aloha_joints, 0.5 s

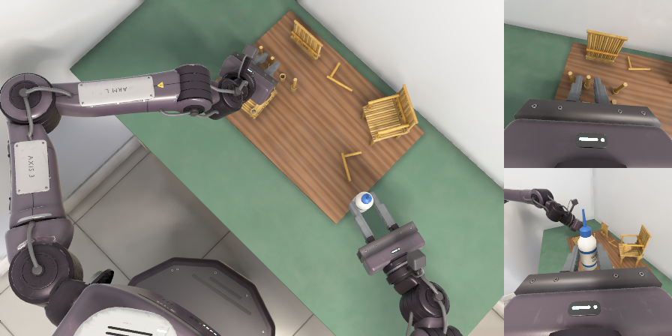R joints -6 61 10 126 -40 18 -116, 482 -153 205, 49 85 -18, 87 -50 0, 31. L joints 83 48 -93 99 -41 -38 -60, 664 171 69, 76 -5 -65, -7 -100 0, 22. Torso joints 625. Base. Camera 234 -62 1330, 17 10 -98, 55 -84 0
[1.451, 0.836, -1.625, 1.730, -0.712, -0.672, -1.049, 0.20, -0.098, 1.065, 0.178, 2.195, -0.699, 0.322, -2.032, 0.28, 0.625, 0.000, 0.000, 0.000]

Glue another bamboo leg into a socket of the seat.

[1.433, 0.800, -1.639, 1.661, -0.659, -0.655, -1.090, 0.20, -0.099, 1.065, 0.179, 2.195, -0.699, 0.322, -2.032, 0.24, 0.625, 0.000, 0.000, 0.000]
